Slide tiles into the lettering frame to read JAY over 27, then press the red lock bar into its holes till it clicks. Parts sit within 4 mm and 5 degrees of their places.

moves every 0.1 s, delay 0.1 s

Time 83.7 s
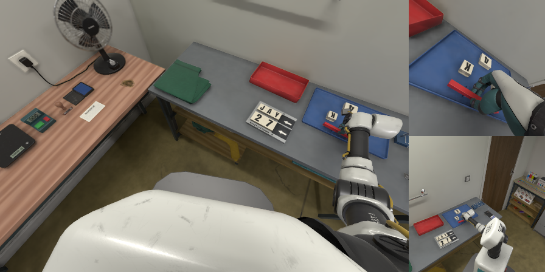C564 R662661335500600500564500577009t515535624i523559625m506560625r490540561l479540555e596605254 E510562

Ri499491497m500492497r500501497l500500498
R499492499
R499481499r500501497l500501498
R493470501500503499500
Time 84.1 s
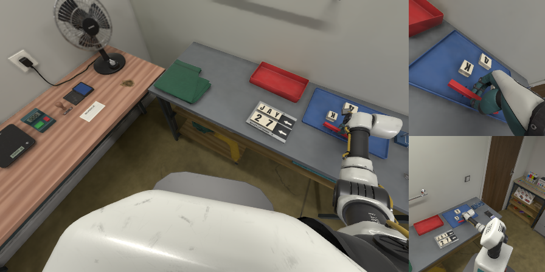C564 R662658335500600500564500577009t515535624i524559625m506560625r490541558l479540553e596605253 E510562

R481463503500507500500
R466467505500511500500r500501499l500501499
R455476508500515500500
R448487509500517500500
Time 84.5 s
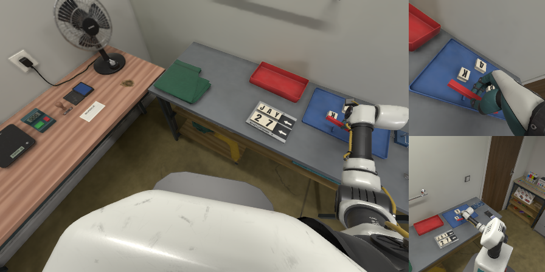C564 R653647337500600500572500570009t515535624i524559625m506560625r490542557l478541552e593609251 E510562

R445493510500518500500
R445497510500519500500
R445498511500519500500
R445498511500519500500
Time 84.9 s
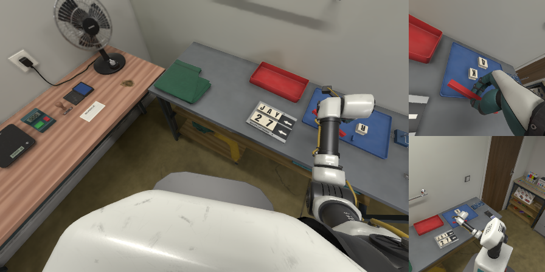C564 R629645341501600500589499546009t515535624i524559625m507560625r490542556l478542551e576617258 E510562

R445498510500518500500
R445498510500519500500
R446499510500518500500
R448498510501517500500
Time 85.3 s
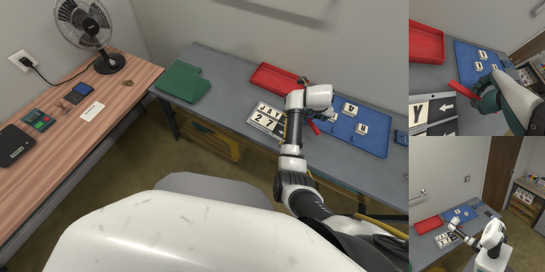C564 R608645346501600501598499522009t515535624i524559625m507560625r490542556l478542551e556618267 E510562

R453499508500516500500
R465498506500519500500
R482499503500526501500
R495498501500533501500
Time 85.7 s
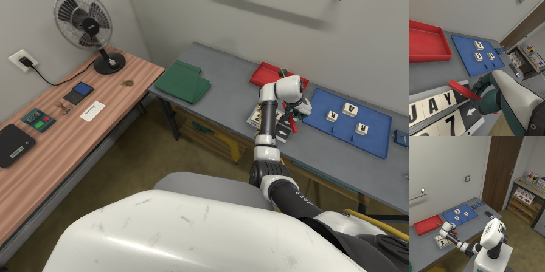C564 R594645348501600501600499494009t515535624i524559625m507560625r490542556l478542551e545615275 E510562

R500498500500537501500
R500497499500535500500
R499497499500528500500
R499498498500519500500
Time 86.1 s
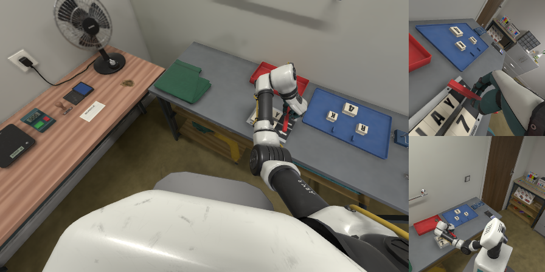C564 R594645348501600501589500454009t515535624i524559625m507560625r490542556l478542551e547606284 E510562

R499498499500510500500
R499498499500504500500
hold
hold
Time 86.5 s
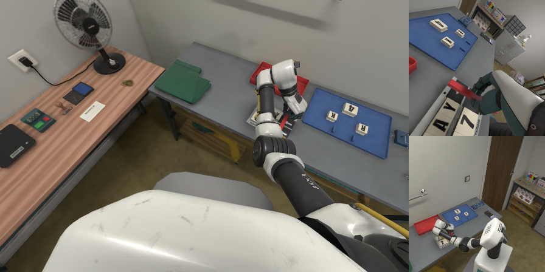C564 R594645348501600501581500442009t515535624i524559625m507560625r490542556l478542551e548604287 E510562

R498513499
R497528499
R496533499
R497525499
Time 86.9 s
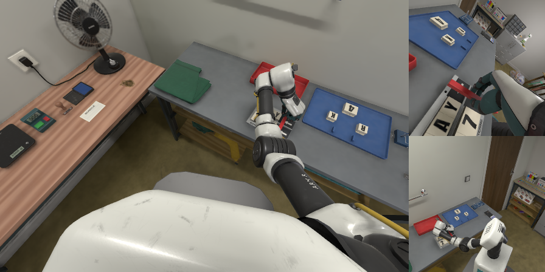C564 R594654348501600500582500442009t515535624i524559625m507560625r490542556l478542551e548605286 E510562

R498513499
R499504499
hold
R500498499500501499500
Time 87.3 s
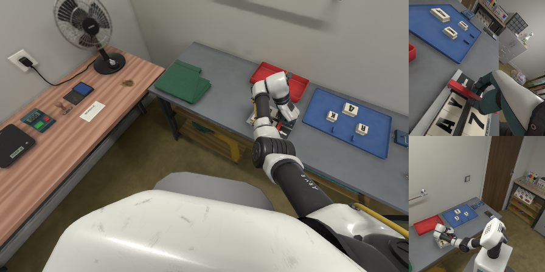C564 R593658348501600501582500442009t515535624i524559625m507560625r490542556l478542551e548605286 E510562

hold
Rt503516495i498490497m499491496r499501499l500500499
hold
R498498500
